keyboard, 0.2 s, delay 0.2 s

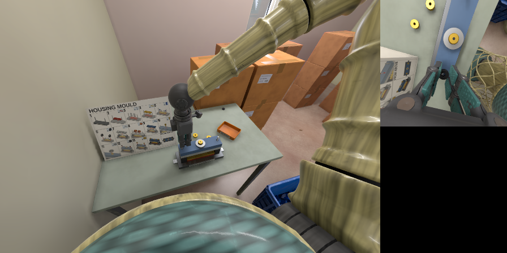R -26 459 351, 0 100 -1, 27 -1 -96, 19. Base. Head -13 46. Camera 623, 0 72 69, 100 0 0

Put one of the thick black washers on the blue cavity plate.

> a4 f5 s1 x8
